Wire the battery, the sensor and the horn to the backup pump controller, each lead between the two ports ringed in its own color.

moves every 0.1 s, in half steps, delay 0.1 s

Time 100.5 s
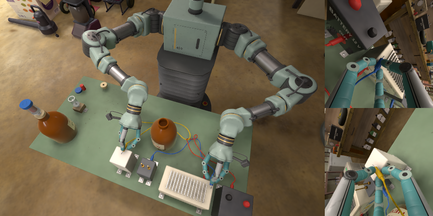C559 R457671306472560425521580556017t500483647i514508646m486509646e427614399 L545675273472560425479420444017t500514646i516493647m484492646e625628345

Lt500499499
hold
Rt500502499m500499500 Lm495496503
Lt500499500
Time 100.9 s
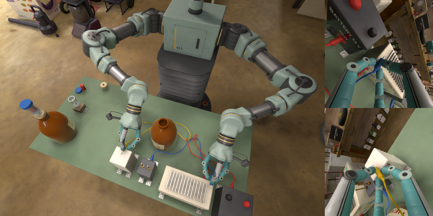C559 R457671306472560425521580556017t500483647i514508646m486509646e427614399 L545675273472560425479420444016t500514645i516493647m484492647e626628345

hold
Rt500503499
Lm495495503
Rt500501499i499499500m502498500 Lt500502501i496501500m500497502
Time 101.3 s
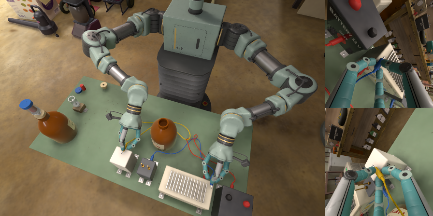C559 R457671306472560425521580556017t500483647i514508646m486509646e427614399 L545675273472560425479420444016t500513646i516493647m484492647e626628345

Rt500501500i496498500m504497500 Li493502499m505501500
Rt500499500 Lm506502500
Ri496498500m505497500 Li498500499m506502499
Rt500503499i498499499m503498498 Lt500498499i494502497m504501498
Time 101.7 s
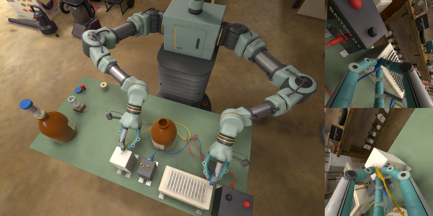C559 R457671306472560425521580556015t500482647i512507647m488508647e427614399 L545675273472560425479420444013t500515647i513494648m487494647e625628345

Rt500510496i491495495m510494494 Lt500493497i489505494m509504495
Rt500516492i484491489m517490488 Lt500492497i488506494m510504495
Rt500517492i481489487m519488487 Lt500492496i487507493m510504494
Lt500492496m511505494
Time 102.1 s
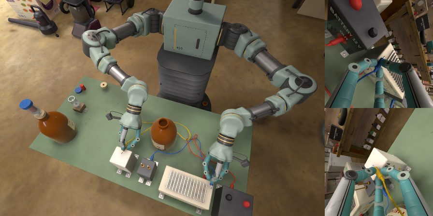C559 R457671306472560425521580556010t500485646i511506645m490507646e427614399 L546676273472560425479420444011t500514646i512494647m488495646e625628345

R501494508 L501494508t500492496i486509492m512505494
R505488519 L505490521t500491496i485509491m513505493
R512486538 L512486542t500490495i484509490m514506492
R519488558498500500500 L517488559498500502500i485508491m513506493
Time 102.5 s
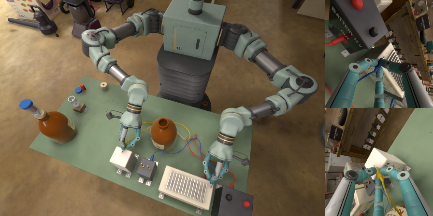C559 R457670307472560425521580557009t500485646i510505645m490506645e427613399 L546675275472560425479420444009t500513646i511495646m489495646e626628345

R519502558488500496500 L509500560494498513500
R513520545476500488500 L494516550490498527500m513505493
R505538523469502479500 L475528531490498537500
R497542506468502473500 L463532517494498540500
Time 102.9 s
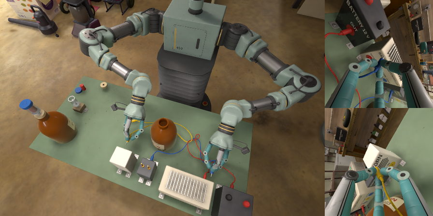C559 R461671316474554420524584549009t500485646i510505645m490506645e423615402 L547676284467554422488416447009t500513645i511495646m489495646e632631348

R494540499475502468500 L458528512502500541500
R494536501481500463500 L457526516510500540500
R495532503486500461500 L457522520514500541500
R495534503486500459500e475554531 L457524520516500541500e490528497
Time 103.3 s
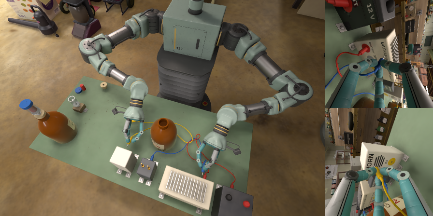C559 R460680316485545412545582535009t500485646i510505645m490506645e415631408 L538682287454545424513418444009t500513645i511495646m489495646e633643349

R496536501486500459500 L457526518516500541500e488544500
R496540501484500459500 L457528516514500541500
R496536501484500461500 L457526516514500541500
R497532504484500461500 L457526516514500543500
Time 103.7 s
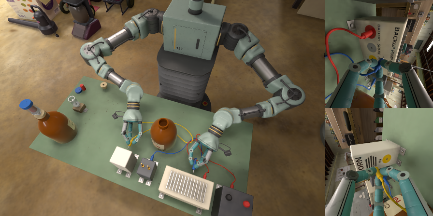C559 R460686315495540409563572528009t500485646i510505645m490506645e412639412 L531687289444540427531429437009t500513645i511495646m489495646e631649349

R495532503487498464500 L455526517514500543500
R498538502488498470500 L453528519514500541500
R498540500493500481500t500515492i482491489m517490489 L449530518511500534500
R500536500 L446530520508500526500
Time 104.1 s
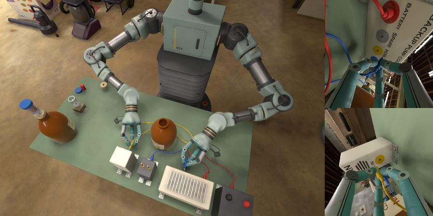C559 R459693315503533406577559523009t500485646i510505645m490506645e410651418 L522692292435531431547445431009t500513645i511495646m489495646e628661351

R502524500498500498500 L451528519
R502514502 L461520516
L476510510
L487504506
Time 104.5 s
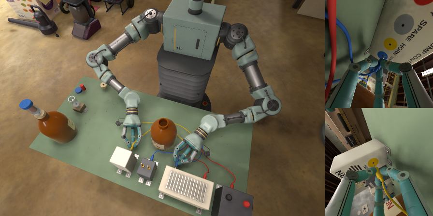C559 R459698315504532405579558523009t500485646i510505645m490506645e411657420 L513697295432527431552451430009t500513645i511495646m489495646e621672353

R500498502
Lm514506492
L500498502
hold
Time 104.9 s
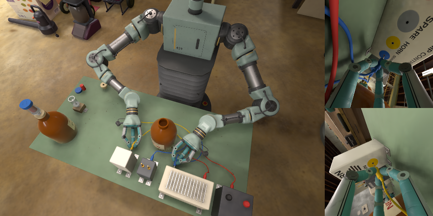C559 R459698315504532405578558523009t500485646i510505645m490506645e411657420 L512698295432527431552451430009t500513646i511495646m489495645e620672353

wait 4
R502496502
R504494503
hold
hold
hold
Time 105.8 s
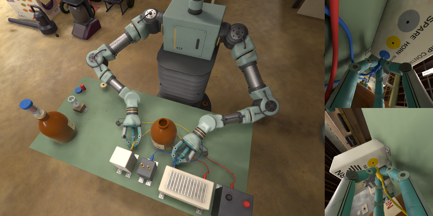C559 R460697315504532405578558523009t500485646i510505645m490506645e411657419 L512698295432527431552451430009t500513646i512495646m489495645e620672352

L497498495502508500500
L496498489502512500500
L494496487
L495496491500506500500
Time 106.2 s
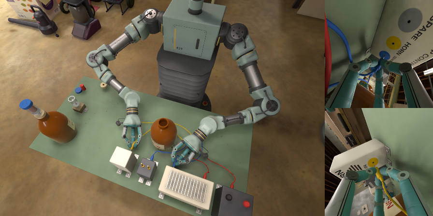C559 R460697315504532405578558523009t500485646i510505645m490506645e411657419 L511698294429528435548452427009t500513646i512495646m489495645e620670352

R500498502 L495496495
L497496495
Rt500516491i482492489m517491490
L498496498
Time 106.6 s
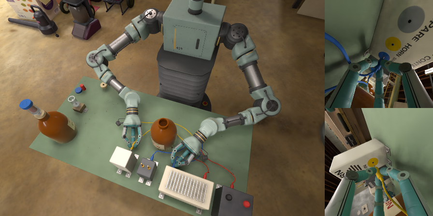C559 R460697315504532405578558523009t500485646i510505645m490506645e411657419 L511698293428528436547452426009t500513645i511495646m489495645e620670351

Li484508490m514507492
Lt500489494i482509489m516508491
Lt500487493i480510487m518509489
Lt500485492i478511486m520510487
L501498496i477512485m521511486
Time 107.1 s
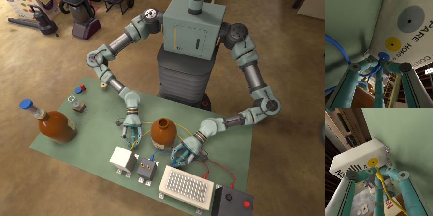C559 R460697315504532405578558523009t500486646i510506645m490507646e411657419 L511698293428528436547452426009t500512645i511495646m489495645e619670351

L501498492t500485492
L498498486
L497498481
L495496479
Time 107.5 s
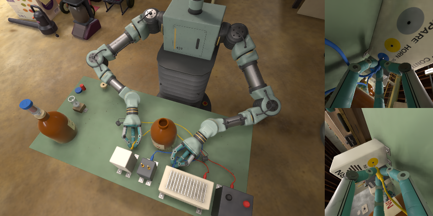C559 R460697315504532405578558523009t500486646i510506645m490507646e411657419 L511698291428528436547452426008t500511645i511494646m489495645e619669350

L495496477
hold
hold
hold
